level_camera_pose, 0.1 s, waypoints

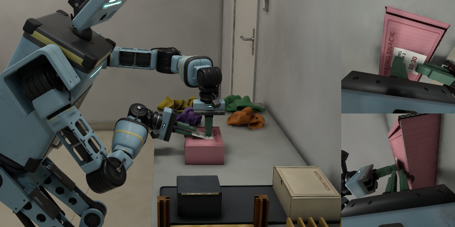R 76 573 1607, 96 28 -2, -28 96 1, 8. L 135 579 1608, 1 100 0, -100 1 2, 0. Base. Camera 662, 0 30 95, 100 0 0
R519643652596528498472596501008 L534645652501600500400501502000 B500500500

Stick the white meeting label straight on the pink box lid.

R519643652596528500472596500013 L534647652500600500400500501000 B500500499
